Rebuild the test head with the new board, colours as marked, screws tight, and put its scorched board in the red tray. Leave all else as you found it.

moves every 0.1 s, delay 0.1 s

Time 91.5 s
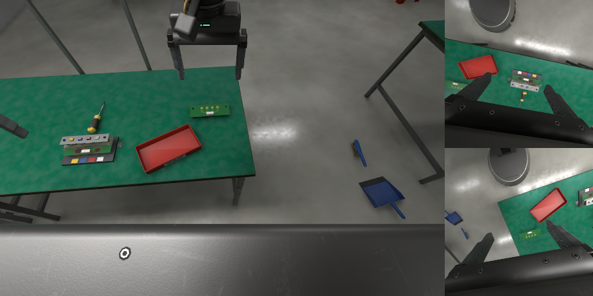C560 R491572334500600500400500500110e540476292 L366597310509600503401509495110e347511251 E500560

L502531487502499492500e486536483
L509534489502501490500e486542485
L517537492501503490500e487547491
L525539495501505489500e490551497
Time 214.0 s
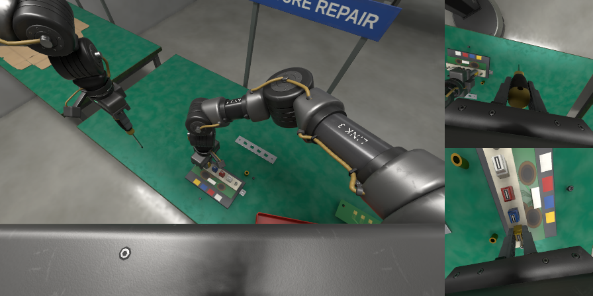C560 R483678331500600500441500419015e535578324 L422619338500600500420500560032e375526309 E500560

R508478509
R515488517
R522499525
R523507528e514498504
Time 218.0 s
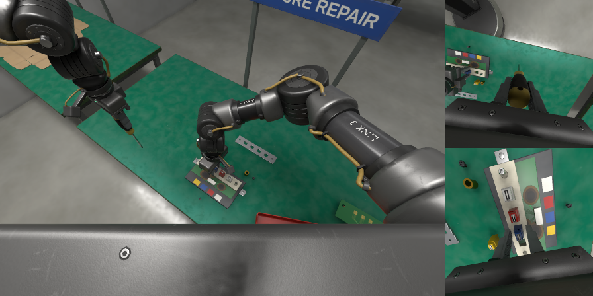C560 R490678326500600500441500419030e542578326 L422619338500600500420500560032e375526309 E500560

hold
R500500500500500500480
hold
hold
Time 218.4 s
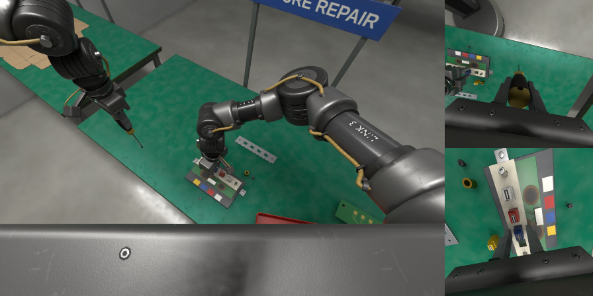C560 R490678326500600500441500419025e542579326 L422619338500600500420500560032e375526309 E500560

hold
hold
hold
R501488500500500500494
R502477501500500500504e503482506
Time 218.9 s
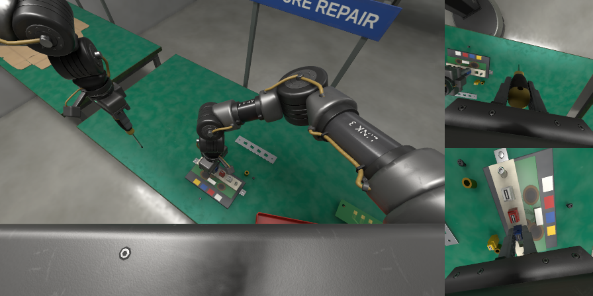C560 R490678326500600500441500419015e542579326 L422619338500600500420500560032e375526309 E500560

R508478509
R515488517
R522499525
R524507528
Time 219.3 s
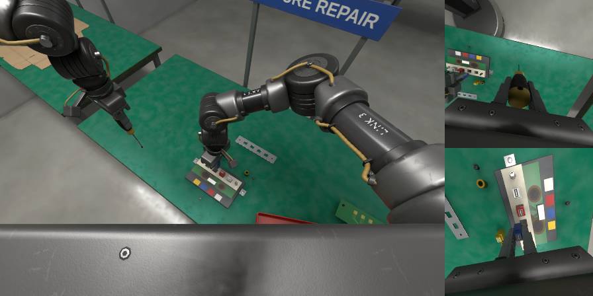C560 R493671329500600500441500419015e546572329 L422619338500600500420501560032e375526309 E500560

R521514524
R514518517
R508520509
R503520503
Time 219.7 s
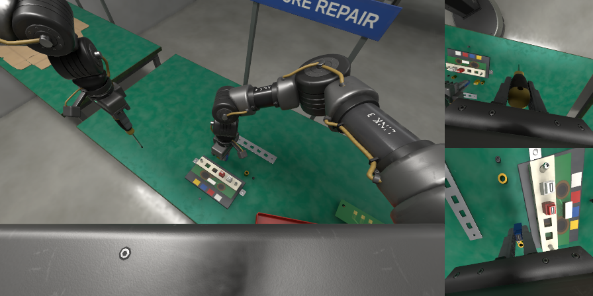C560 R501675339500600500441500419015e552574329 L422619338500600499420500560032e374526309 E500560

R501518501
R500515500
R500510500
R501506500
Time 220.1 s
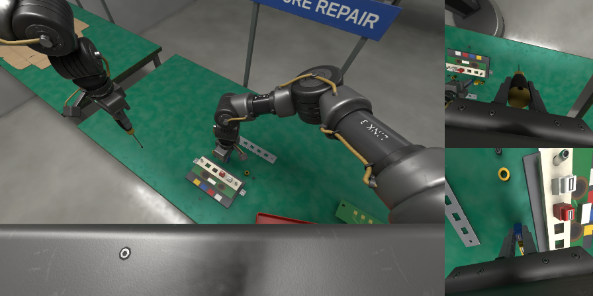C560 R502683340500600500441500419015e551580328 L422619338500600500420500560032e375526309 E500560

R501503499
R500501499500500500515
R500500500
R500500500
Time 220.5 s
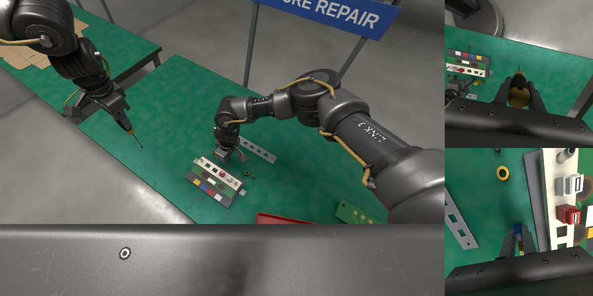C560 R502685340500600500441500419019e551581327 L422619338500600500420500560032e375526309 E500560

hold
hold
R500500500
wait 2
R500492500e499490503
R500482499e502485505
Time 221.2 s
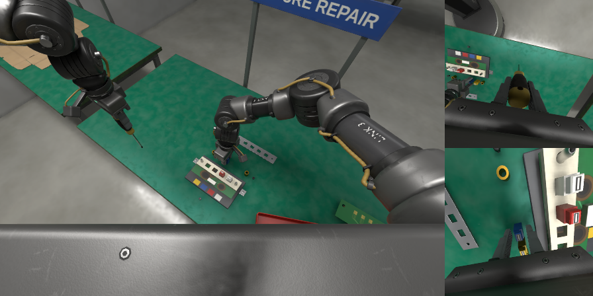C560 R502685340500600500441500419030e551581327 L422619338500600500420500560032e375526309 E500560

R499471497e505478507
R499466494e507477507
R497467485e505479506
R494474473e502488503
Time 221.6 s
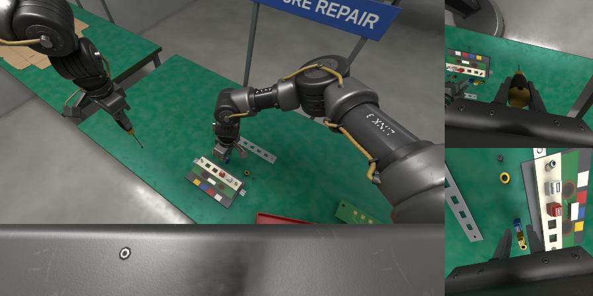C560 R502675339500600501441500419030e552573330 L422619338500600499420501560032e375526309 E500560

R491483462e497497500
R490492458e492501499
R492508467e490509497
R496519482e492517495
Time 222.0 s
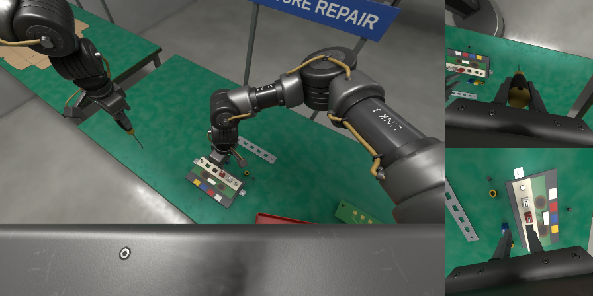C560 R498667325500600501441500419030e552570330 L422619338500600500420501560032e375526309 E500560

R499524494
R500523499
R500516500
R500509500
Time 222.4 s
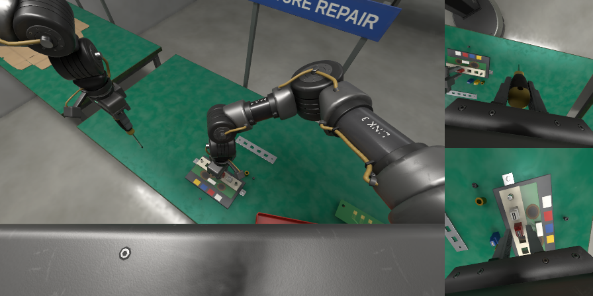C560 R497676320500600500441500419030e550577328 L422619338500600500420501560032e375526309 E500560

R500504500
hold
R500500500
R500500500500500500480
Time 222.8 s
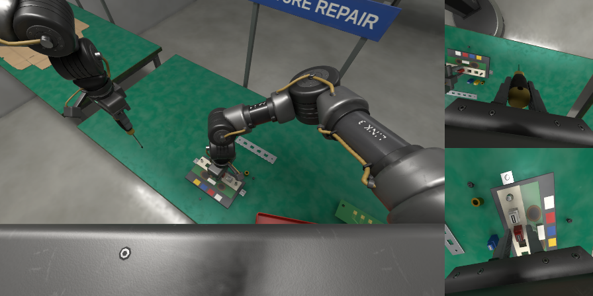C560 R497679320500600500441500419030e550579328 L422619338500600500420500560032e375526309 E500560

hold
hold
hold
hold
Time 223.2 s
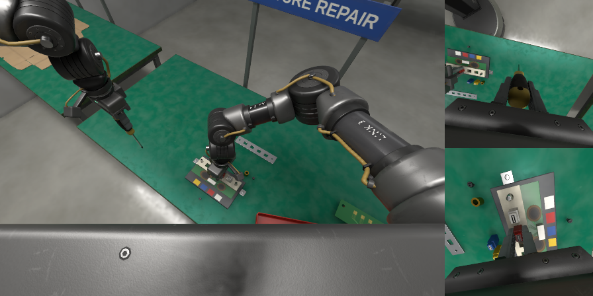C560 R497679320500600500441500419015e549579327 L422619338500600500420500560032e375526309 E500560

hold
R500488500500500500494
R502477501500500500504
R508478509
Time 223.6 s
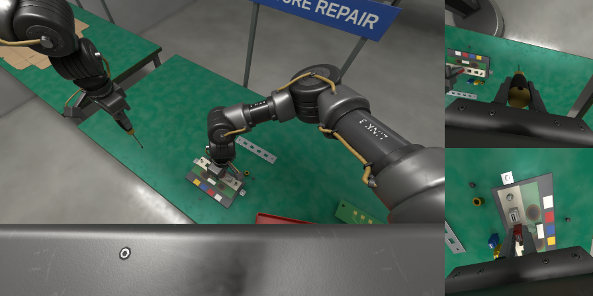C560 R497675320500600500441500419015e549578328 L422619338500600499420501560032e375526309 E500560

R515488517
R522499526
R524507528e520495503
R521514523e514501501
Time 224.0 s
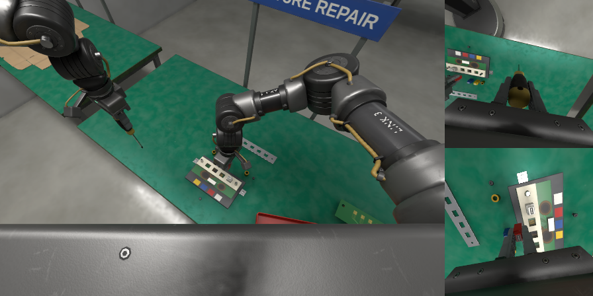C560 R504672328500600500441500419015e556573330 L422619338500600500420500560032e375526309 E500560

R515517517
R508520509
R503520504
R501518501
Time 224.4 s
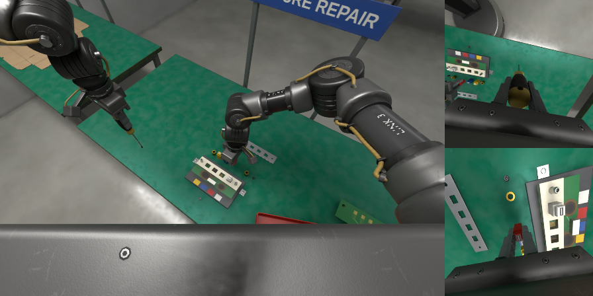C560 R509679335500600500441500419015e560575330 L422619338500600500420500560032e375526309 E500560

R500515500
R500511499
R500506500
R500502500
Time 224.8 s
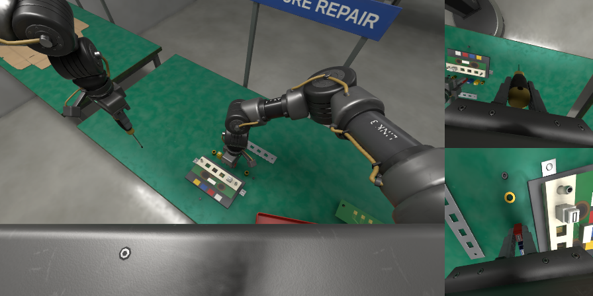C560 R509685335500600500441500419015e559580328 L422619338500600500420500560032e375526309 E500560

R500501499500500500515
hold
R499501500
hold
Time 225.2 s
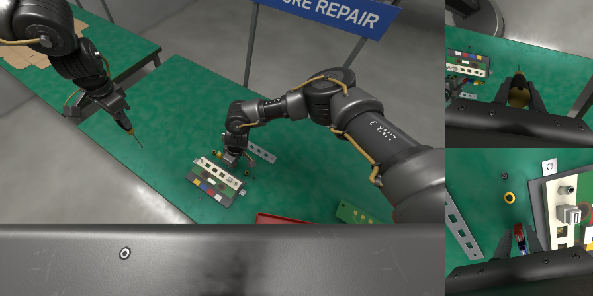C560 R509685335500600500441500419030e559580328 L422619338500600500420500560032e375526309 E500560

hold
hold
R501491500
R501482499
R500471498
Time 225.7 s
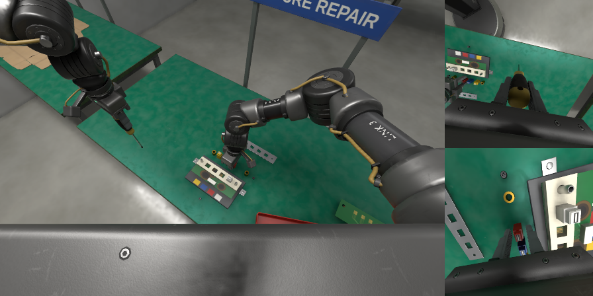C560 R509684335500600500441500419030e559580328 L422619338500600500420501560032e375526309 E500560

R499465494
R497466485e503476506
R494474473
R491483462
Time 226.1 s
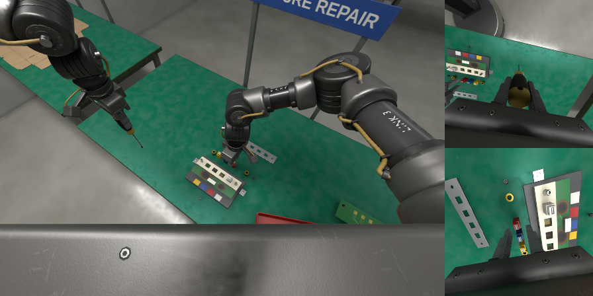C560 R509671332500600500441500419030e561572330 L422619338500600499420501560032e374526309 E500560

R490493457
R493507468
R496519482
R499524493
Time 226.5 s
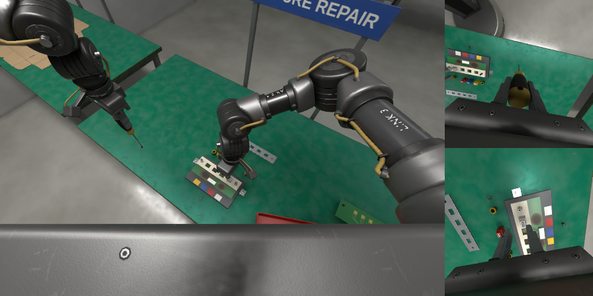C560 R505668317500600501441501419030e558572330 L422619338500600500420500560032e375526309 E500560

R500523498
R500516500
R500510500
hold
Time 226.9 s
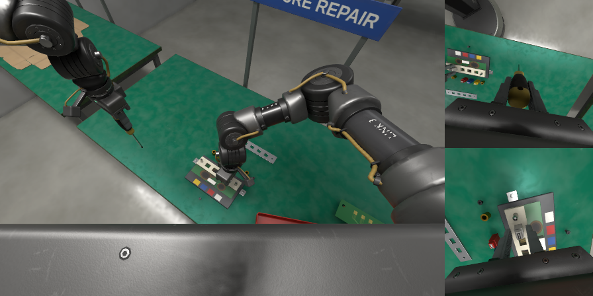C560 R505677315500600500441500419030e556579328 L422619338500600499420500560032e374525309 E500560

hold
hold
R500500500500499500480
hold
hold
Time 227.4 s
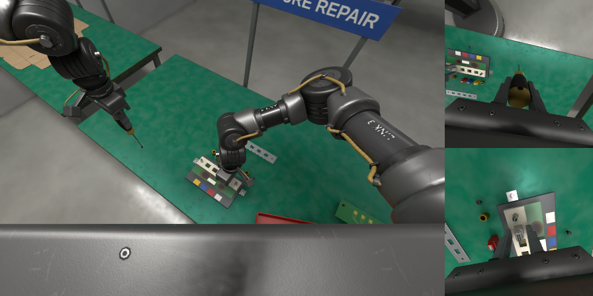C560 R504678315500600500442500419030e556580328 L422619338500600500420500560032e375526309 E500560

hold
hold
hold
R501500500500501500494
R501500500500501500504
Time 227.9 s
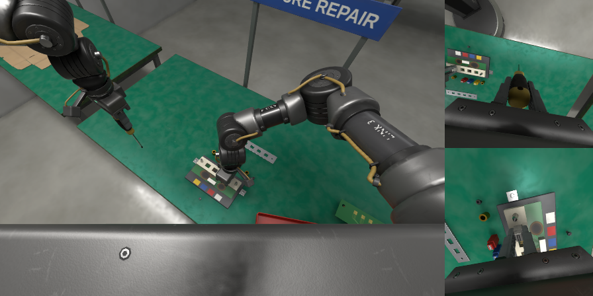C560 R504678315500600500442500419015e556580328 L422619338500600500420500560032e375526309 E500560

hold
R500500499
hold
hold
R500500500
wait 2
R500488500e500489503
R501477501e503480506
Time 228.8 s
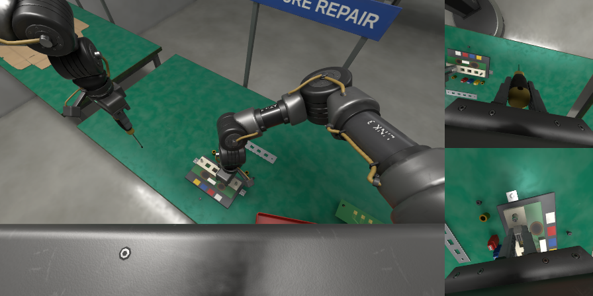C560 R505678315500600500441500419015e556580328 L422619338500600500420500560032e375526309 E500560

R508478509
R516489517500500500500
R521499526
R523507528
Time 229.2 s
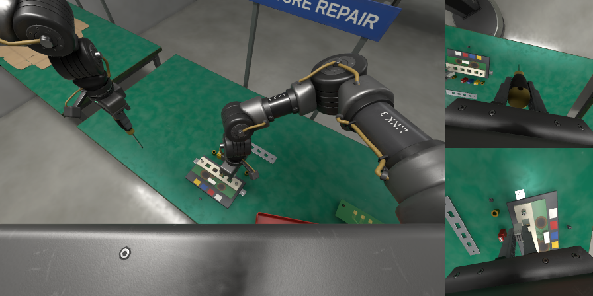C560 R509671320500600500441500419015e560574330 L422619338500600500420501560032e375526309 E500560

R521513524
R515517516
R508520509
R503520504
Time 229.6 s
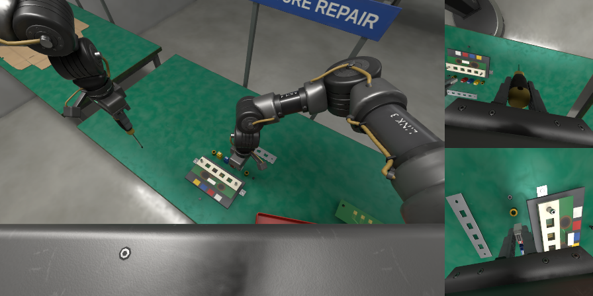C560 R516677329500600500441500419015e568575329 L422619338500600500420500560032e374526309 E500560

R501518501
R500515500
R500510500e497504499
R500506499
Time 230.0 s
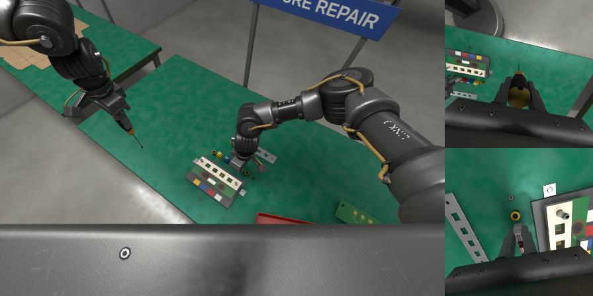C560 R516684329500600500441500419015e567580328 L422619338500600500420500560032e375526309 E500560

R500503500
R500502500500500500515
hold
hold
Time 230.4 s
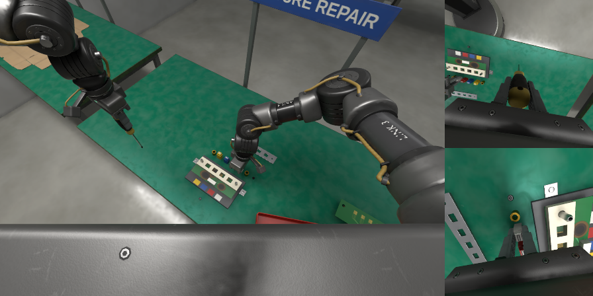C560 R517685329500600500441500419017e567581328 L422619338500600500420500560032e375526309 E500560

hold
hold
hold
R499490500
R499480500
